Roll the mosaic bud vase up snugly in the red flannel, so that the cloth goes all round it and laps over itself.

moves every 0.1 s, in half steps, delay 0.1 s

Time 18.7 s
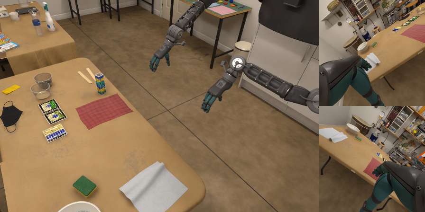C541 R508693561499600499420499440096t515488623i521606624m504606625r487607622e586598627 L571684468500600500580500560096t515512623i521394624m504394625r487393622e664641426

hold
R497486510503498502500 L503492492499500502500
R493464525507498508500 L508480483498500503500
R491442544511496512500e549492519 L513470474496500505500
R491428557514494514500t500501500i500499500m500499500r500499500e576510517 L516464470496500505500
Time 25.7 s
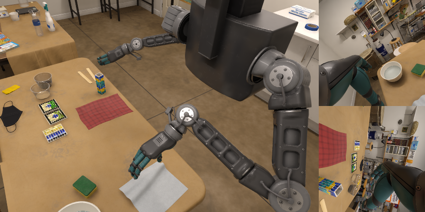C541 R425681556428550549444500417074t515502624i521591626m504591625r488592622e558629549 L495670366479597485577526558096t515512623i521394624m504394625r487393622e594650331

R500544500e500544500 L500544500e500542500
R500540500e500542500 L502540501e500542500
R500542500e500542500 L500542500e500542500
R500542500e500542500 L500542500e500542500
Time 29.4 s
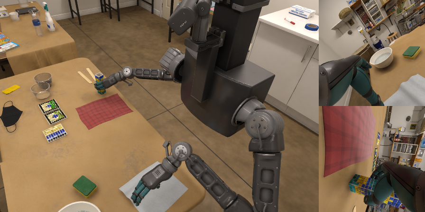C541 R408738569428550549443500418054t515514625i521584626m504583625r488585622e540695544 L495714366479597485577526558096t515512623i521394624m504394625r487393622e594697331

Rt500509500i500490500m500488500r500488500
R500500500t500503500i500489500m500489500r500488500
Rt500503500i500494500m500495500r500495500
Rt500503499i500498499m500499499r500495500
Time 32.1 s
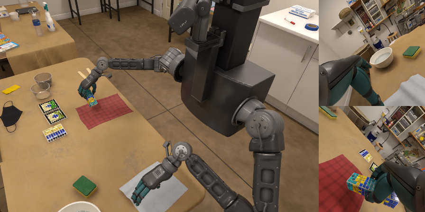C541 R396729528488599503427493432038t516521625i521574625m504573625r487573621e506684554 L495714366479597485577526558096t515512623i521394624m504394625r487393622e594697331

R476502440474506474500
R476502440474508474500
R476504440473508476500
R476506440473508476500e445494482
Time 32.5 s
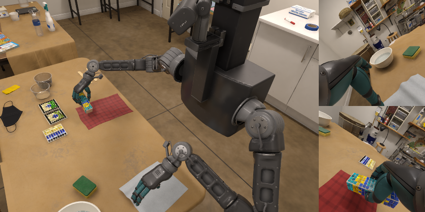C541 R392730516505599486423495436038t515521625i521574625m504573625r487573621e497683552 L495714366479597485577526558096t515512623i521394624m504394625r487393622e594697331

R478510444473506473500
R479516453474506474500
R483532466476508476500
R491544480477508477500
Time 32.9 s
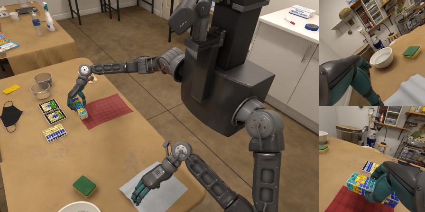C541 R388734503524591465419499441038t515521625i521574625m504574625r487573621e483684545 L495714366479597485577526558096t515512623i521394624m504394625r487393622e594697331

R496534492486504486500
hold
hold
hold
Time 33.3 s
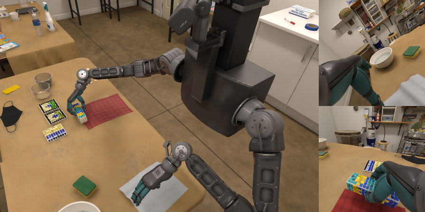C541 R388738502529587459418500442038t515521625i521574625m504574625r487573621e480686541 L495714366479597485577526558096t515512623i521394624m504394625r487393622e594697331

hold
hold
R498516499
R497534498
R500534497
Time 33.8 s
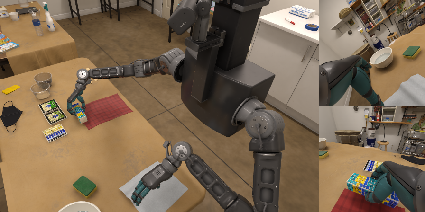C541 R388739502529587459418500442038t515521625i521574625m504574625r487573621e480686541 L495714366479597485577526558096t515512623i521394624m504394625r487393622e594697331

R498524499
R499516502
R499514502t501517496i499491499m501495499r501498500
R500510500t500506499i500497500m500498500r500499500
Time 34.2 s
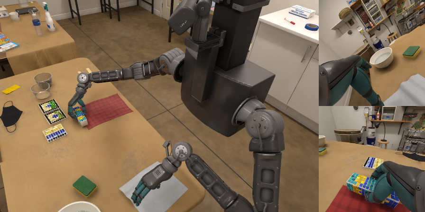C541 R388745501529587459418500442038t515521625i521574625m504573625r487573621e480688539 L495714366479597485577526558096t515512623i521394624m504394625r487393622e594697331

Rt500499500i500501500m500501500r500501500
Rt499497500i500503500m500503500r500503500
Rt499495500i500505500m500505500r500506500
Rt499490500i500509500m500509500r500509500
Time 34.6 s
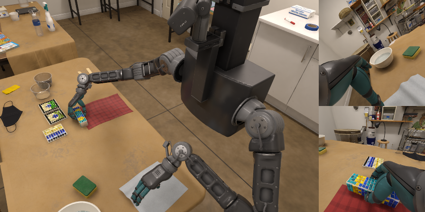C541 R387747501529587459418500442042t515519625i521576626m504575625r487575621e479689538 L495714366479597485577526558096t515512623i521394624m504394625r487393622e594697331

Rt500492500i500506500m500506500
Rt500496500
hold
hold
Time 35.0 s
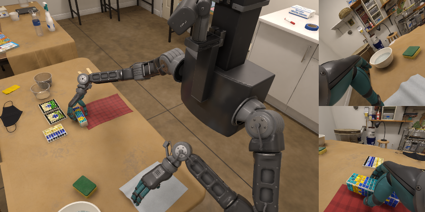C541 R388747501529587459418500442057t515511625i521583626m504583625r487583621e480689538 L495714366479597485577526558096t515512623i521394624m504394625r487393622e594697331

Rt500501500
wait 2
R500470500503500502500t500503500i500499500m500499500r500497500
R502438501506500505500t501509500i499495500m500498500r500494500
R511422509509500507500t500504500i500495500m500495500r500495500
R528428517513500510500t500499500i500499500m500499500
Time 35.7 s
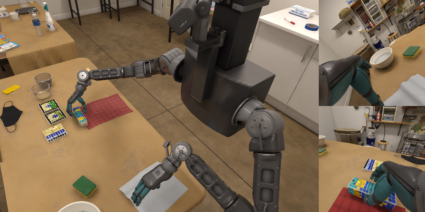C541 R388739502526589462418500443050t515516625i521580626m504581625r487579621e481687541 L495714366479597485577526558096t515512623i521394624m504394625r487393622e594697331

R558458533514500511500t500507499i500495500m500497500
R583490550516498512500t500499500i500499500m500499500
R597512562517500514500t500508499i500494499m500497500
R599514566517500514500t500498500i500501500m500499500e618506528
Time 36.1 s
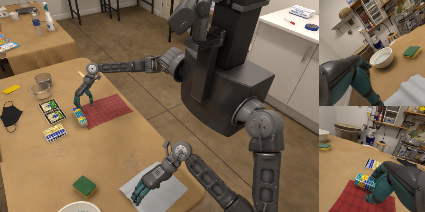C541 R400732511518594472418499442044t515518624i521577626m504578625r487578621e496684551 L495714366479597485577526558096t515512623i521394624m504394625r487393622e594697331

R596514566517500514500t500498500i500501500e618500519
R594514565517498514500e616498508
R594514565517498514500e618512486
R595516563517500514500e616526467
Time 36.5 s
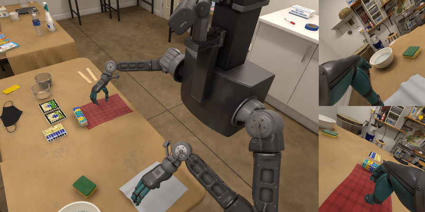C541 R422735527506599487418497442045t515517624i521577625m504577625r487578621e527686554 L495714366479597485577526558096t515512623i521394624m504394625r487393622e594697331

R592522561516500512500e608538448
R583530553515500510500e591526450
R555544536511500506500
R529556521505500504500
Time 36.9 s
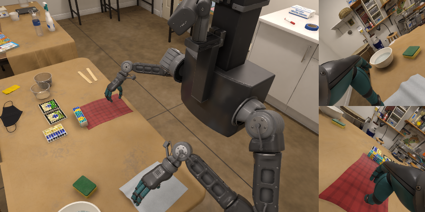C541 R438740538498600496418496442045t515517624i521577625m504577625r487578621e543691546 L496714366479597485577526558096t515512623i521394624m504394625r487393622e594697331

R509552507502500501500
R502540501
R500528500
R500520500
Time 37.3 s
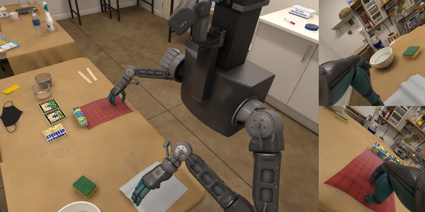C541 R440750539497600497418496442045t515517624i521577625m504577625r487578621e547693543 L495714366479597485577526558096t515512623i521394624m504394625r487393622e594697331

hold
hold
R504512498t498500500
hold
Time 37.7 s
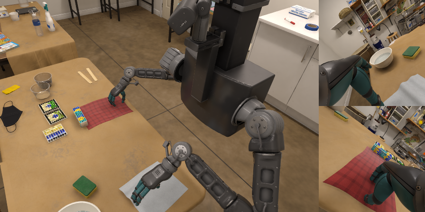C541 R440750539498600498418497442046t516516624i521577625m504577625r487578621e546693543 L495714366479597485577526558096t515512623i521394624m504394625r487393622e594697331

Rr500496500
R501508498t499508499i500495499m500498499r500494500
R498506496t500519497i500489498m500494499
R497504495t501529493i499484497m500492498r500497500
R495502493t502522495m500493499r500496500
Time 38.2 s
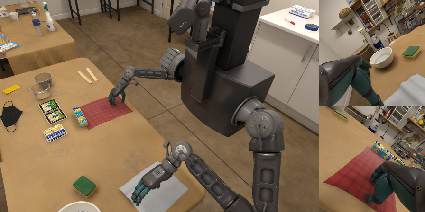C541 R440751539498600498418497442028t515528622i521569624m504573624r488572621e546693543 L495715366479597485577526558096t515512623i521394624m504394625r487393622e594697331

R495500496t499491503i500503502m500498501r500498500
R495498496t499491504i501503502r500494500
R495498496t500504500i500496500m500497500r500495500
R494502495t499497502i500499501m500496501
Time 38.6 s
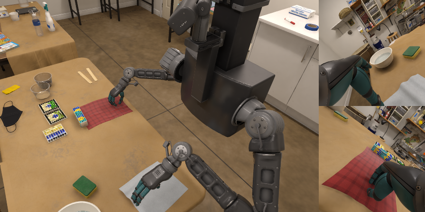C541 R439751538497600498418496442020t516532623i521565625m504569625r488569621e546694543 L495714366479597485577526558096t515512623i521394624m504394625r487393622e594697331

R495502496
R495500496t500499501i501500500m500500501r500496500
R497502498t501513496i500492497m500497498r500495500
R495504496t502523491i499486495m500494497
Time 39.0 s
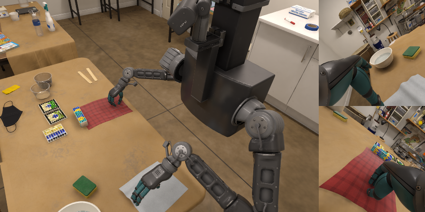C541 R437751537497600498418496442014t515535623i521562625m504565625r488563621e544694543 L495714366479597485577526558096t515512623i521394624m504394625r487393622e594697331

R495502496t502522491i499488496m500494498
R495500496t502513494m500496499r500499500
R495500496t502511495i500490497m500497500r500498500
R495500496t500490505i501502502m500500502r500496500
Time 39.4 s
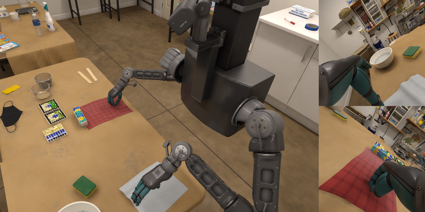C541 R437751537497600498418496442000t515548619i520557623m504559623r488560621e544694543 L495714366479597485577526558096t515512623i521394624m504394625r487393622e594697331

R495500496t500491505i500501502m500500503r500495500
R495502496t500494504i500500502m500499502r500495500
R497502498t500500502i500498501m500497501r500495500
Rt500502501i500496501m500496501r500495500
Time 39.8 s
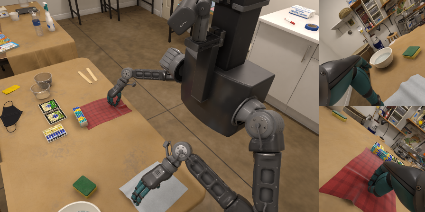C541 R435751536497600498418496442000t515541623i521555625m504557625r488555621e543695543 L495714366479597485577526558096t515512623i521394624m504394625r487393622e594697331

Rt500504500i500495500m500495500r500495500
Rt500505500i500494499m500494500r500495500
Ri500494498m500494499
Ri500494498m500495500
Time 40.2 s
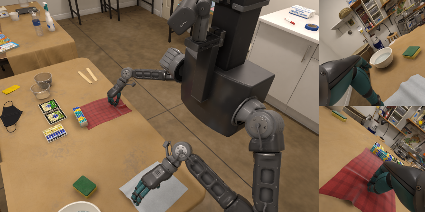C541 R435750536497600498418496442000t515542625i521553626m504551626r487548622e543694543 L495714366479597485577526558096t515512623i521394624m504394625r487393622e594697331

Rt501514495i499489496m500495498
Rt502525490i498483493m501493496
Rt503533485i497479491m501492495
hold
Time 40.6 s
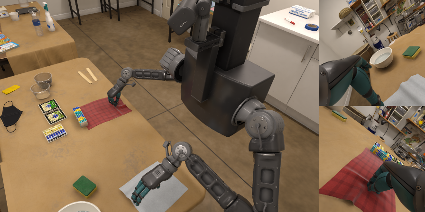C541 R435750536497600498418496442000t515544625i521552626m504548625r487547622e543694543 L495714366479597485577526558096t515512623i521394624m504394625r487393622e594697331

hold
hold
R501486498
R501468498t504529486
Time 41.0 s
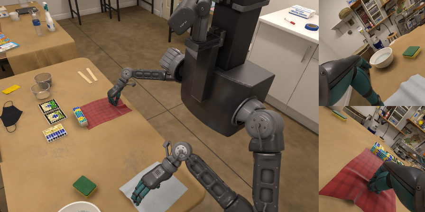C541 R435750536497600498418496442000t514546625i522551626m504548625r487547622e543695543 L495714366479597485577526558096t515512623i521394624m504394625r487393622e594697331

R502468501t503521491i498487494m500497497r500503500
R502482504t502507496i499495497m500501499r500505500
R503494502t501487500i500509500m500508500r500513500
R504496501t500493500i499501499m500505501r500505500
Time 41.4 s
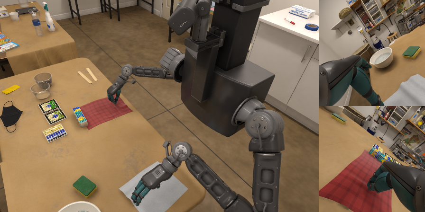C541 R436745536497600498418496442000t515545624i522553626m504550625r488551621e544693544 L495714366479597485577526558096t515512623i521394624m504394625r487393622e594697331

Rt500485501i499511500m500510501r500509500
R503500502t500494500i500504500r500505500
R503500502t500489500i500510500m500512500r500510500
R503500502t500497500i500503500m500505500r500505500
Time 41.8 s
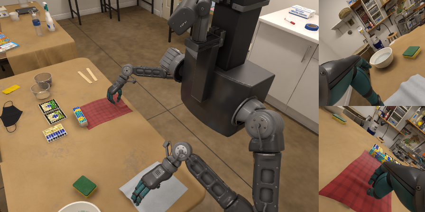C541 R436745537497600497418496442013t515533625i521561626m504560625r487561621e544693544 L495714366479597485577526558096t515512623i521394624m504394625r487393622e594697331

R503500502t500491500i500509500m500509500r500509500
R503502502t500496500i500504500m500504500r500504500
R503502502t500492500i500508500m500508500r500508500
R503504502t500496500i500503500m500504500r500504500
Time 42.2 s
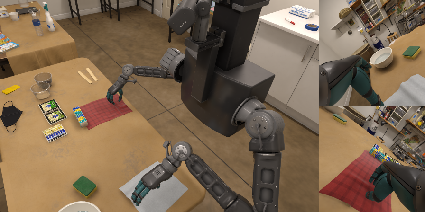C541 R437745537497600498418496442030t515525625i521569626m504569625r487569621e545693544 L495714366479597485577526558096t515512623i521394624m504394625r487393622e594697331

R503508502t500493500i500507500m500507500r500507500
R502514501
R500520500
R500524500
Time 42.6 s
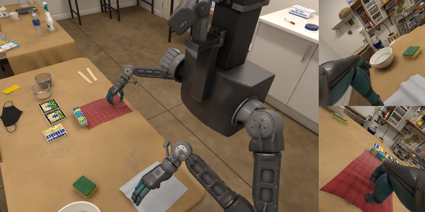C541 R438747538497600498418496442044t515518625i521577626m504577625r487577622e545693543 L495714366479597485577526558096t515512623i521394624m504394625r487393622e594697331

R501522498
R500518500
R500512500
hold
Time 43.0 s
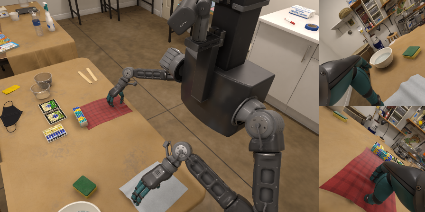C541 R437750538497600498418496442046t516516624i521577626m504577625r487577622e545694543 L495714366479597485577526558096t515512623i521394624m504394625r487393622e594697331

hold
R501510498t499502500i500499500r500495500
R500508497t500508499i500496499m500498499r500494500
R498508496t499505500i500495500m500495500r500496500
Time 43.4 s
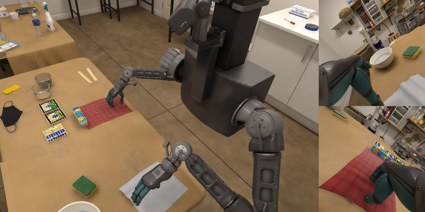C541 R437750538498600498418497442045t516516624i521577626m504577625r487575622e544694543 L495714366479597485577526558096t515512623i521394624m504394625r487393622e594697331

R495508493t499507500i500497500m500498500r500498500
R495506493t500515498i500493499m500497500r500498500
R495508493t500505500i500495500m500495500r500495500
R497508495t500503500i500496500
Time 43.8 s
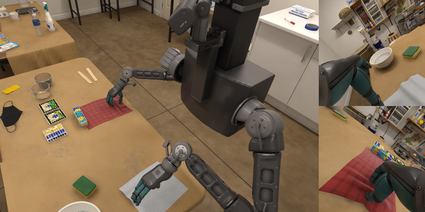C541 R436751537498600498418497442029t515526623i521568625m504572625r487570622e543694543 L495714366479597485577526558096t515512623i521394624m504394625r487393622e594697331

R497506495t500501501i500497500m500496500r500495500
R497506495i500496500m500495500
R496508492t500504500i500496500m500495500r500496500
R496508492t500505500i500496500m500495500r500497500
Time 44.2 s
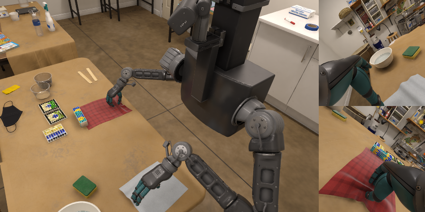C541 R435750536498600498418497442025t515525625i521564625m504565625r487564622e542694543 L495714366479597485577526558096t515512623i521394624m504394625r487393622e594697331

R496508492t500501500i500496500m500495500r500495500
R497508495t500503500i500499500m500499500r500495500
R497508495t501510498i500496499m500498499r500495500
R497510495t500506500i500496500m500495500
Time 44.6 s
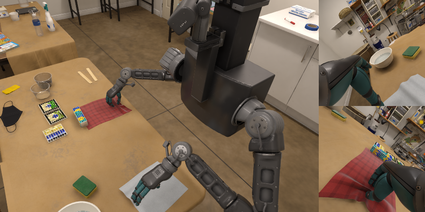C541 R434750536498600498418497442019t515528624i521561625m504562625r487559622e542695543 L495714366479597485577526558096t515512623i521394624m504394625r487393622e594697331

R495508493t500505500m500496500r500495500
R495508493t500498501i500497501m500496501r500495500
R496508492i500496500m500495500r500495500
Rt500499500i500495500m500495500r500495500
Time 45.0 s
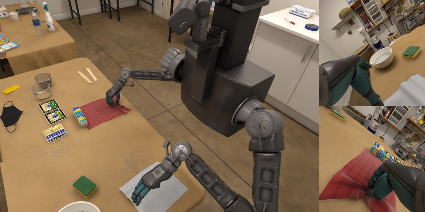C541 R433750535498600498418497442013t515529625i521557626m504557626r487553622e541695543 L495714366479597485577526558096t515512623i521394624m504394625r487393622e594697331

R501510496i500494500m500494500r500495500
Ri500495500m500495500r500495500
Ri500494499m500495500
Rt501511498i499494498m500498499
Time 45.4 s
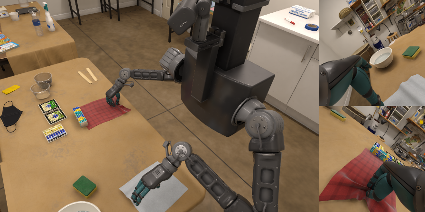C541 R433750535498600498418497442007t515528625i521550626m504550626r487547622e541695543 L495714366479597485577526558096t515512623i521394624m504394625r487393622e594697331

Rt502522494i499490496m501496497
R501508498t503530489i498486493m501494496
Rt503527489i498485493m501493497
R500504497
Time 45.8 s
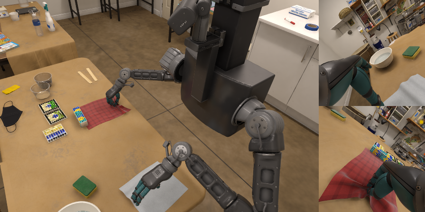C541 R433751535498600498418497442000t515536623i522547625m505547624r487547622e541695543 L495714366479597485577526558096t515512623i521394624m504394625r487393622e594697331

Rt503527489i497484492
Ri497484492m499493497
hold
Rt503527488m500492496
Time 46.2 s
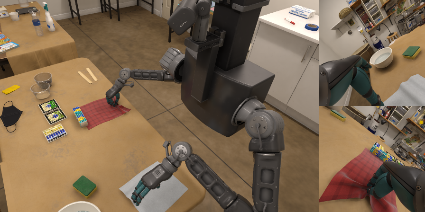C541 R433751535497600498418497442000t516536624i522548625m504546624r487547622e541695543 L495714366479597485577526558096t515512623i521394624m504394625r487393622e594697331

Rt503528488
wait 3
R502480497
R498454496
R488426493501502498500
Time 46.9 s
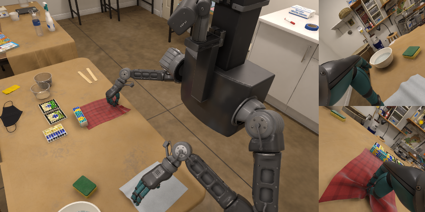C541 R433749534497600498418497442000t516537624i522548625m503545624r487546622e541695543 L495714366479597485577526558096t515512623i521394624m504394625r487393622e594697331

R476410486502500497500
R461406475504500495500
R449410465
R440416457
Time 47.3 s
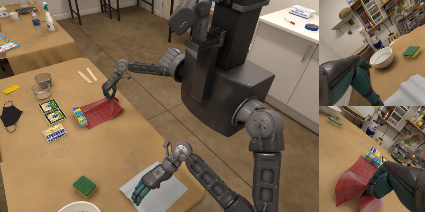C541 R429732531499600499418499443000t516537624i522548625m503545624r487546622e536691548 L495714366479597485577526558096t515512623i521394624m504394625r487393622e594697331

R434422455
R427430450
R423442446
R418456442
